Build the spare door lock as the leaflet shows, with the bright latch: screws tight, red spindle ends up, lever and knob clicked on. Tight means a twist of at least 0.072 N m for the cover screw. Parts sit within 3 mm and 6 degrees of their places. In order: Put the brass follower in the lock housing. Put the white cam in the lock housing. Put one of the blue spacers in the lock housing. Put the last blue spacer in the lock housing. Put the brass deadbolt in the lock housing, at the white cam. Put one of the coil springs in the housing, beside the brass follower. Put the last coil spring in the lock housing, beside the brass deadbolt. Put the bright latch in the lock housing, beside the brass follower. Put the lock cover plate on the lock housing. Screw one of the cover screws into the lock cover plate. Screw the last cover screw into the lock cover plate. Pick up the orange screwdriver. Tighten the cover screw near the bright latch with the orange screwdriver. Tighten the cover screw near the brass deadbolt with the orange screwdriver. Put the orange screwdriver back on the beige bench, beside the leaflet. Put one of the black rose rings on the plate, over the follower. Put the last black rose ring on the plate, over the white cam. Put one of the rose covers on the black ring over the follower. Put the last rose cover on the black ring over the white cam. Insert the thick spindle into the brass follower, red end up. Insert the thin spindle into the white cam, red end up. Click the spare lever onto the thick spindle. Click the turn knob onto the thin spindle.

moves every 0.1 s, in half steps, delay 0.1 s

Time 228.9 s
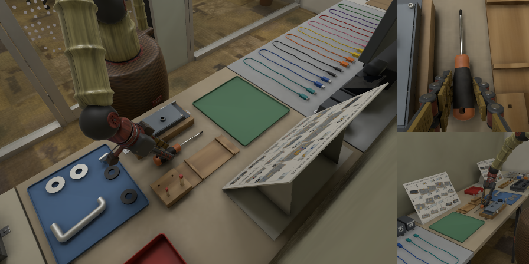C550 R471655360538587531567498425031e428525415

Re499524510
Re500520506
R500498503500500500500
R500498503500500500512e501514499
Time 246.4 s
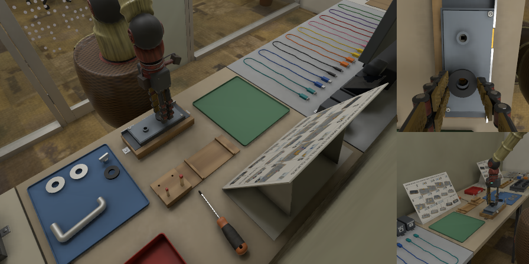C550 R467641391500600499430501571044e428500456

R497500500
R499498501
hold
hold
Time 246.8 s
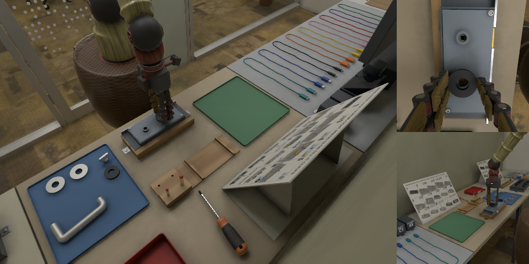C550 R467642391501600499430501571044e428500456

hold
hold
hold
R497498500
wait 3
R496496499508500491500
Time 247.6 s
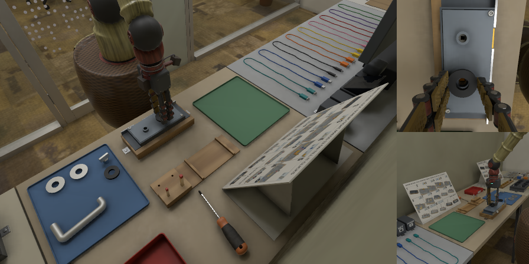C550 R467642391501600499430501571044e428500456

R493498496518500484500
R493502493515500484500
R496506496508500491500
R500504503
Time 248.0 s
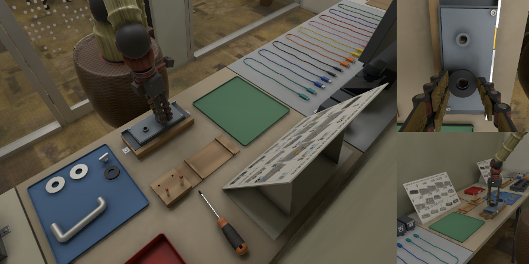C550 R466643390510599509430501571044e427501451

R503500508
R503498508495500506500
R502500504489500512500
R502502504488500513500
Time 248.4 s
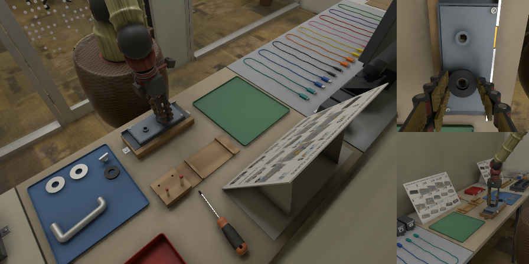C550 R467643391506600505430500571044e428501453

R500504503488500510500
R499506501492500506500
R499508501
R499506501
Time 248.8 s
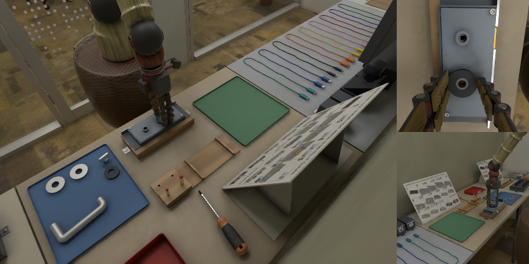C550 R467645391501600499430501571044e429501453

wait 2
R497500500500500500510
R497500500500500500506
hold
R499500501
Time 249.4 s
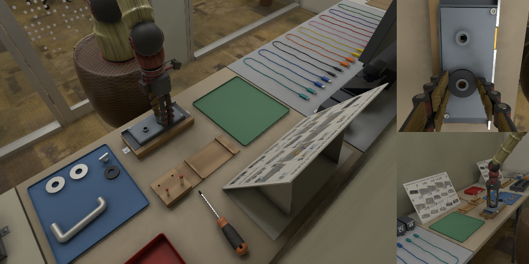C550 R467645391501600499430501571045e429501453

hold
hold
hold
hold
